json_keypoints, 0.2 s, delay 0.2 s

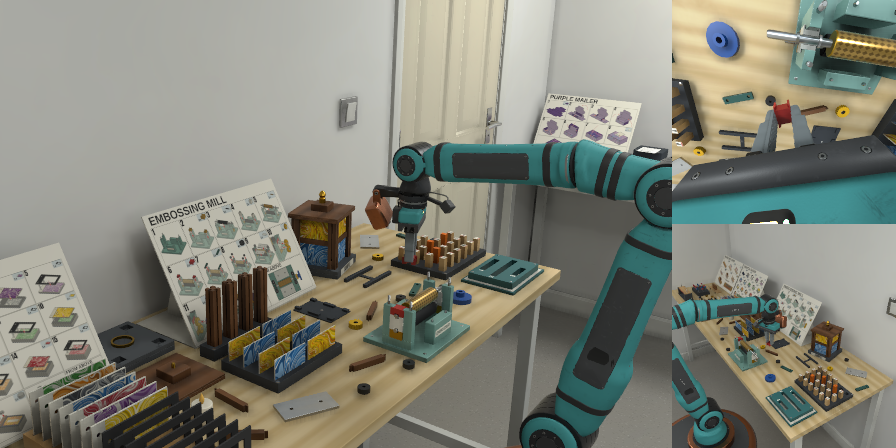R 450 -83 141, 1 0 -100, -15 99 0, 20. Base. Camera -57 1508 756, 38 -87 -31, -91 -41 2
{"arm": {"points": [449.2, -82.8, 260.5, 453.1, -102.5, 140.5, 446.9, -62.6, 140.5]}, "base": [0.0, 0.0, 0.000]}

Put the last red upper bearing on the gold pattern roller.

{"arm": {"points": [365.9, -42.7, 264.4, 364.4, -52.0, 144.3, 368.2, -32.4, 144.4]}}
